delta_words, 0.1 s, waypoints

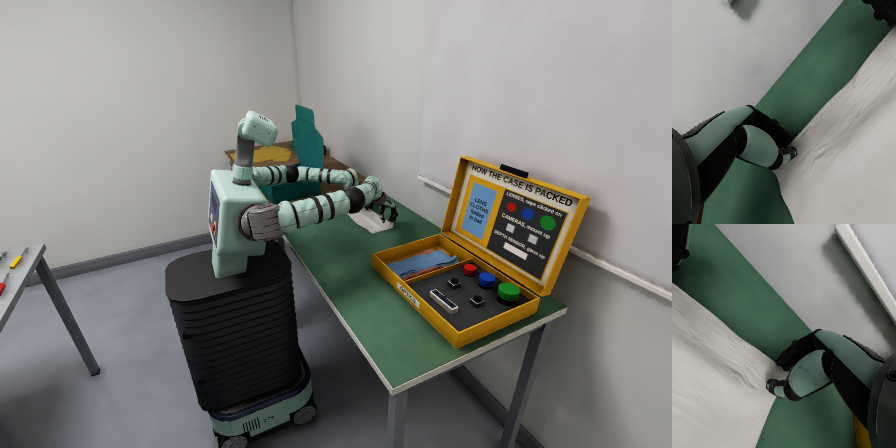R 201 723 1416, -4 100 -2, 93 5 37, 22, tips 13 23 104, 18 56 105, 4 58 105. L 127 741 1584, 0 100 1, -91 0 -41, 0, tips 14 -35 103, 17 -47 104, 4 -48 104. Base. Camera 1556, -2 46 89, 100 4 0

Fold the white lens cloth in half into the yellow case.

R right 13 down 11 away 13 tipaway 0 open 3t500498501i500501501m500500501 L right 0 tipaway 0 close 1t501496499i499503499m500501500 B500500500
